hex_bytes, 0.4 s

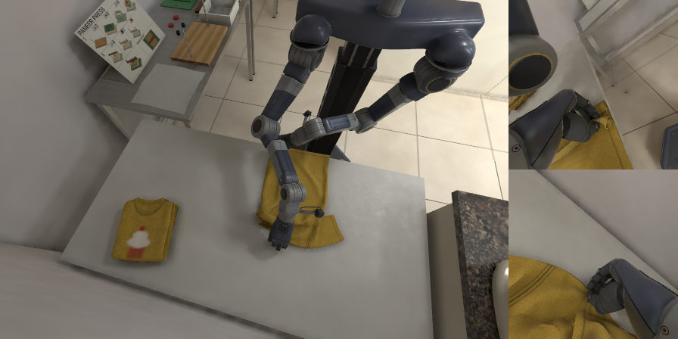R 89 929 156, 0 100 0, -30 0 -95, 2, tips 16 42 121, 21 57 124, 4 61 124, -13 58 122, -28 60 109. L 98 919 551, 0 100 0, 99 0 -17, 0, tips 15 -42 123, 22 -56 125, 4 -56 124, -12 -51 121, -28 -53 109. Base. Camera 943, -2 90 44, 100 3 0

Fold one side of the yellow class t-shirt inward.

7FC7FD7EA800800800FFF7FF80D8018027EC8018007EE8028007EE80080C7F4800800800800800800800FFF800800800800800800800800800800800800800800800800800800
